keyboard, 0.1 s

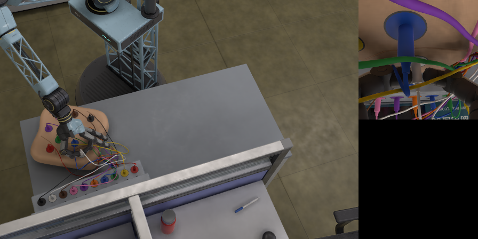R -320 1715 746, 33 81 -49, 89 -9 44, 12, tips 0 -19 158, 30 117 163, 0 16 160, -30 113 167. Base. Camera 1811, 5 88 48, 100 -6 0

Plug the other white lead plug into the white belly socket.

> z7 middle 0 -1 -1 ring 0 -1 1
